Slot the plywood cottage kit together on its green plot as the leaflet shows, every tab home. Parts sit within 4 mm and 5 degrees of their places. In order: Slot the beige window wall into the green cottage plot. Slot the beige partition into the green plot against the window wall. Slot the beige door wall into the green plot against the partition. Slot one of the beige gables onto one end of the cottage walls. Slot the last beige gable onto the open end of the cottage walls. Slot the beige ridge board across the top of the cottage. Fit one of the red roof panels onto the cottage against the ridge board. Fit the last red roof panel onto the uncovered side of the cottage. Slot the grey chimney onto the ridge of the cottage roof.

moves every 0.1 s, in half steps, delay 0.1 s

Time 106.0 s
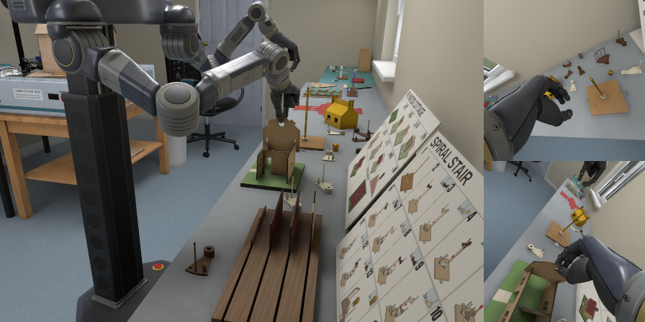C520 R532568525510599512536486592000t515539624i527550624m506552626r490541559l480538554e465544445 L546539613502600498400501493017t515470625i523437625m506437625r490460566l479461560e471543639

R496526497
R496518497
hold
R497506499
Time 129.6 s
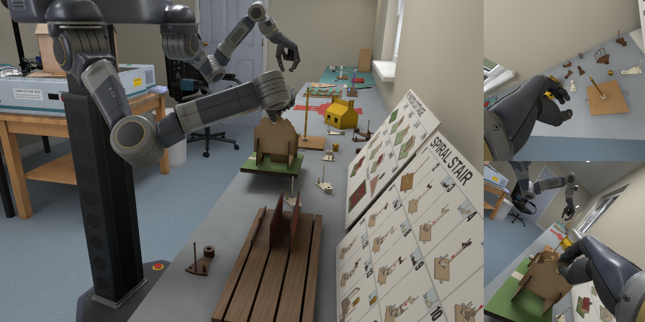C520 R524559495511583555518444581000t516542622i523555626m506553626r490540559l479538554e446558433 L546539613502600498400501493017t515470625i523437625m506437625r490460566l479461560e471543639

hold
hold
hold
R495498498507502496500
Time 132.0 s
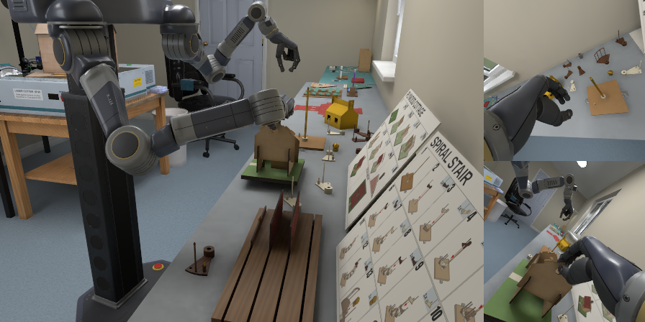C520 R524566495516579559518439577000t516542622i523555626m506553626r490540559l479538554e442564436 L546539613502600498400501493017t515470625i523437625m506437625r490460566l479461560e471543639

R496518497
R497518499e497502499
R497518499
R496518497
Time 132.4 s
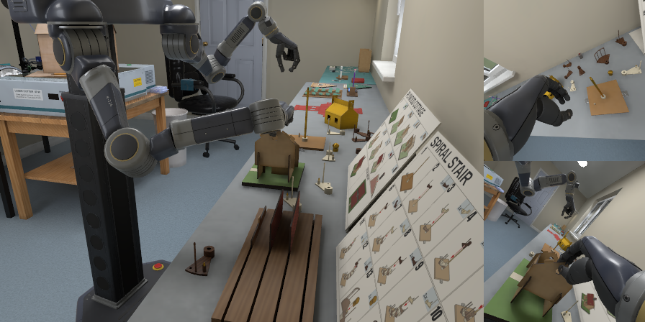C520 R524570495516579560518438577000t516542622i523555626m506553626r490540559l479538554e441565436 L546539613502600498400501493017t515470625i523437625m506437625r490460566l479461560e471543639

R497512499
hold
R498508501
hold
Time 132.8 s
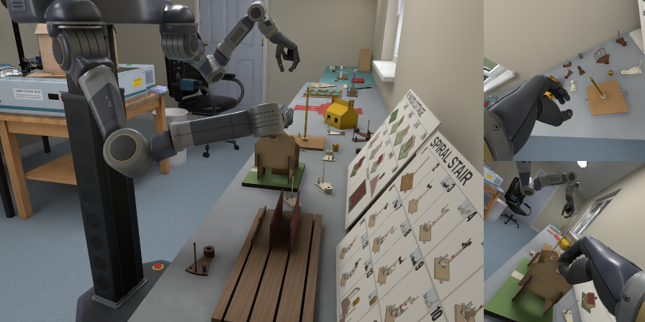C520 R524571495516578560518438576000t516542622i524555626m506553626r490540559l479538554e441566436 L546539613502600498400502493017t515470625i523437625m506437625r490460566l479461560e471543639

R498508501
R498516501
R498528501
R496530502
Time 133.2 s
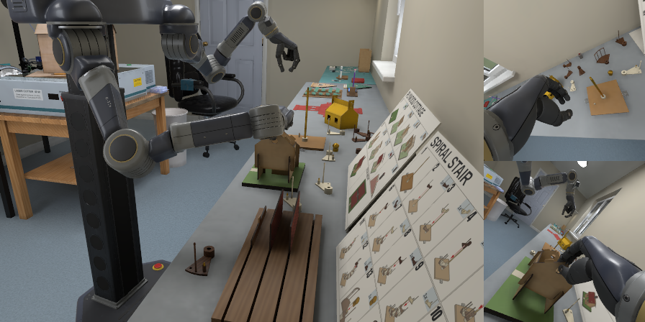C520 R524573495516578560518438576000t516542622i523555626m506553626r490540559l479538554e440566437 L546539613502600498400501493017t515470625i523437625m506437625r490460566l479461560e471543639

R496532502
R499532503
R499534503
R498536501
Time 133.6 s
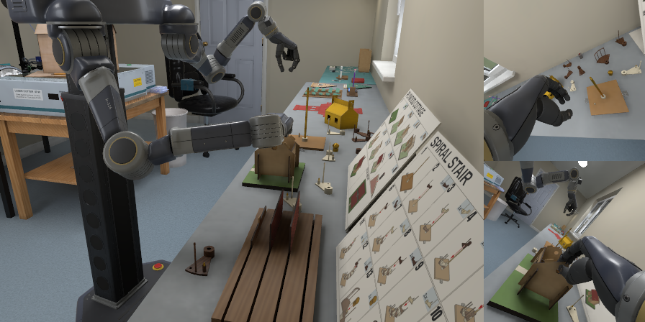C520 R524578495516578560518438576000t516543622i524555626m506554626r490540559l479538554e439568438 L546539613502600498400502493017t515470625i523437625m506437625r490460566l479461560e471543639

R498534501
R498524501
hold
hold
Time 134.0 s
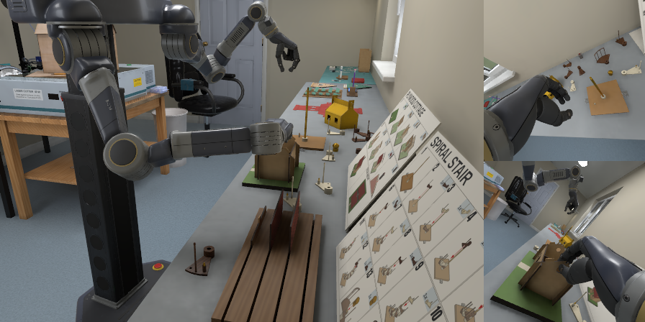C520 R524581495517578560518438576000t516544621i524556626m506554626r490540559l479538554e439569439 L546539613502600498400502493017t515470625i523437625m506437625r490460566l479461560e471543639

R498514501t503519491i497483493m499485491l500499500
R498510501t501507497i499494498m500495497l500500501
R496508502t500499500i499501500m500501500l500501500
R496504502t499498500i498502500m499502500l500501500
R496502502t500496500i499502499m499502499
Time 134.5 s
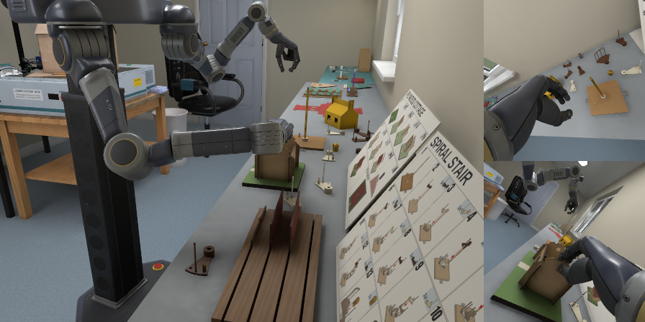C520 R524581495516578560518438576000t516543621i524559627m507557627r490540559l479538554e439569439 L546539613502600498400501493017t515470625i523437625m506437625r490460566l479461560e471543639

R496500502t500496500i499502499m499502499
hold
R496496500
R497486499t500499501i500502500m500503500r500500502l501500501
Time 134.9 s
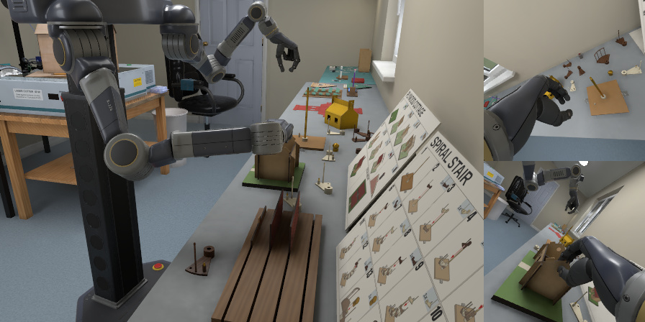C520 R524581495516579560518438576006t516539621i523561626m506559626r490540559l479538554e439569439 L546539613502600498400501493017t515470625i523437625m506437625r490460566l479461560e471543639

R496476497t500498502i501500500l501500502
R496466493498504501500t500497503m501501500
R494464485499508503500t500496502r500500502l500500502e490492482
R490476469497518504500m501499499r500500502l500500502e473502480
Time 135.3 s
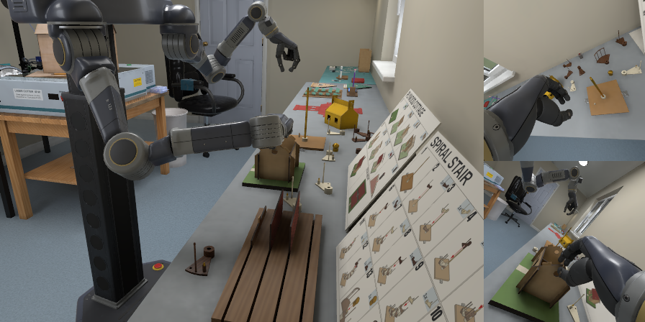C520 R524575494517579559520439576010t515536623i524561626m506561626r490540561l479538556e438567437 L546539613502600498400501493017t515470625i523437625m506437625r490460566l479461560e471543639

R488492457496528505500r500500502e456516486
R486502449497534506500i500499500r500500502l501500502e445524491
R484508445498536508500t500499500r500500502e443524497
R484512442498536508500r500500502e444522501
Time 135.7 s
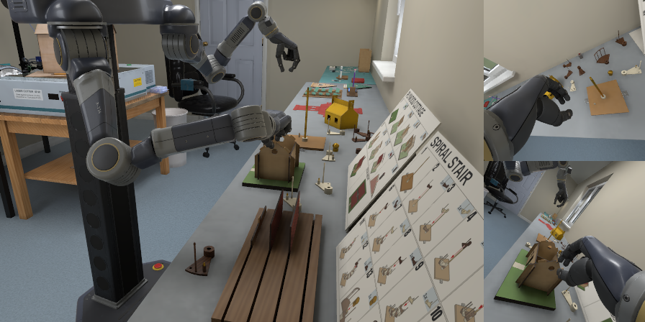C520 R522574484525581552539442571011t515534624i524561626m507560625r490540564l479538558e427572435 L546539613502600498400501493017t515470625i523437625m506437625r490460566l479461560e471543639

R485512444495536507500r500500502l500501501
R485512444495536507500
R485512444495536507500
R485510444495536507500
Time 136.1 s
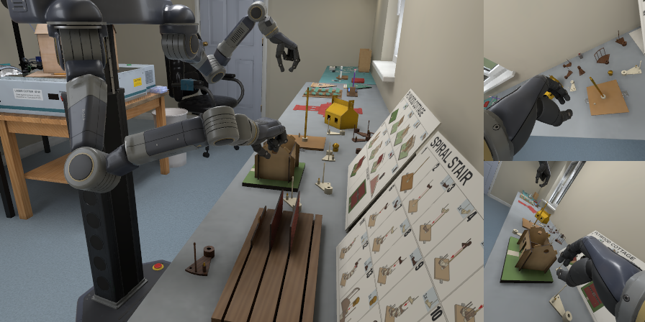C520 R519577471534585541561447558012t515534624i524560626m507560625r490540566l479539559e415577437 L546539613502600498400501493017t515470625i523437625m506437625r490460566l479461560e471543639

R485510444495536507500
R485512444496536509500
R485512444496536509500
R487510443495536507500e474510514
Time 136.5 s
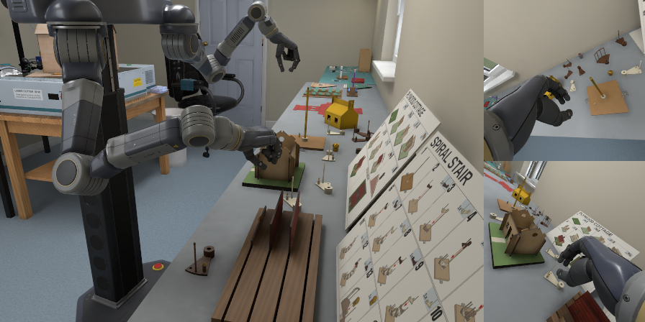C520 R516580458538588528579453540012t515533624i524560626m507560625r490540566l479539559e408580442 L546539613502600498400501493017t515470625i523437625m506437625r490460566l479461560e471543639

R487510443495536507500
R488512445495536507500
R488512445495538507500
R488512445496538509500
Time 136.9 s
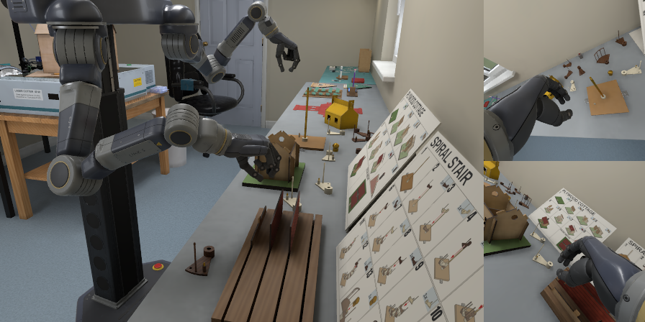C520 R514583445539591514589459518012t515533624i524560626m507560625r490540566l479539559e404583446 L546539613502600498400501493017t515470625i523437625m506437625r490460566l479461560e471543639

R488512445496536509500
R487510443493536508500
R486512446493536508500
R489516451495532507500
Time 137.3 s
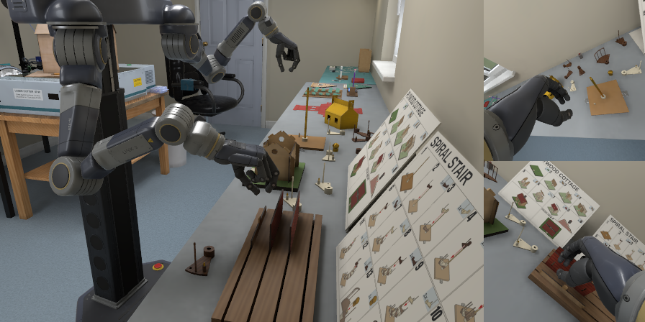C520 R511586432535594500594465493012t515533624i524560626m507560625r490540566l479539559e403584450 L546539613502600498400501493017t515470625i523437625m506437625r490460566l479461560e471543639

R491518459497526506500
R493518474497518504500
R495516487498510501500
R497510495
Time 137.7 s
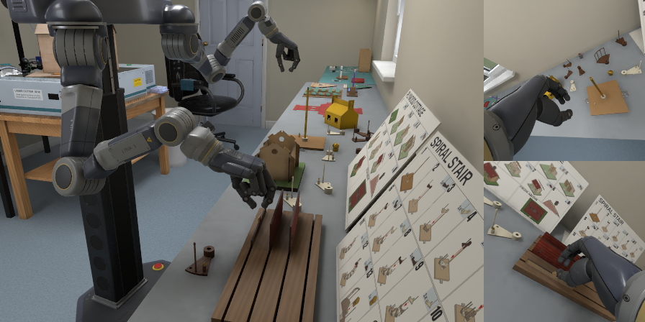C520 R510590425530595493592469477012t515533624i524560626m507560625r490540566l479539559e404585453 L546539613502600498400501493017t515470625i523437625m506437625r490460566l479461560e471543639

hold
hold
R497498499
R497500499
R497506499499500498500
